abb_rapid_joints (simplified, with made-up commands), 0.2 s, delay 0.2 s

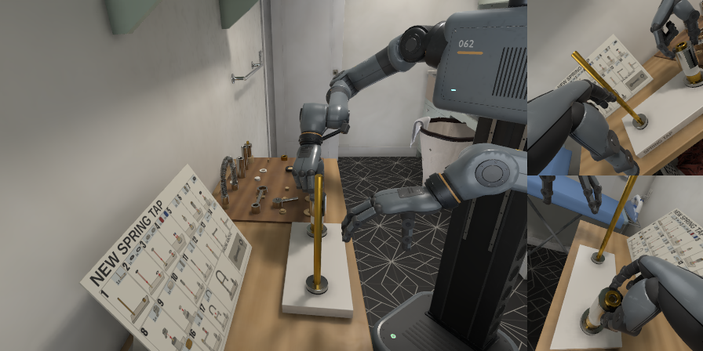R joints 4 64 -28 126 53 -49 23, 485 -202 151, -8 17 -98, 89 45 1, 24, tips 17 19 123, 26 73 125, 6 45 64, -14 43 56. L joints 20 44 -42 119 34 -48 15, 541 46 185, 19 -18 -97, -68 69 -26, 96, tips 17 13 122, 29 -106 123, 6 -107 125, -18 -107 121. Torso joints 777. Base. Camera 983 374 570, -46 -78 -42, -85 53 -6
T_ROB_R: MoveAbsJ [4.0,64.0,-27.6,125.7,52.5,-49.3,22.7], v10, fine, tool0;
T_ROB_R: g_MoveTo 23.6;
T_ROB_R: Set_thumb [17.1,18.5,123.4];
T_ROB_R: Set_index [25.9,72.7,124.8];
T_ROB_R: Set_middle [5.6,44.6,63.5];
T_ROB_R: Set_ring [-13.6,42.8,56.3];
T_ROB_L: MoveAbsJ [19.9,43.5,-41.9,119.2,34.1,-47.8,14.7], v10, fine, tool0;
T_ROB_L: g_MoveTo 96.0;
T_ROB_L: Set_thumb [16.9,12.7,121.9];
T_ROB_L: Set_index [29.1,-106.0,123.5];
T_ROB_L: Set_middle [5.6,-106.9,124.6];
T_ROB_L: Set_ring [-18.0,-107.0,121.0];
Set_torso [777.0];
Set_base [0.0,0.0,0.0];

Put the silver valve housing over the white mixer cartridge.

T_ROB_R: MoveAbsJ [3.4,60.5,-31.3,121.0,49.2,-46.0,20.6], v150, fine, tool0;
T_ROB_R: g_MoveTo 8.1;
T_ROB_R: Set_thumb [22.2,49.5,114.4];
T_ROB_R: Set_index [22.9,42.7,114.4];
T_ROB_R: Set_middle [5.6,44.7,63.6];
T_ROB_R: Set_ring [-13.5,42.8,56.2];
T_ROB_L: MoveAbsJ [19.9,43.6,-41.9,119.3,34.0,-47.8,14.8], v10, fine, tool0;
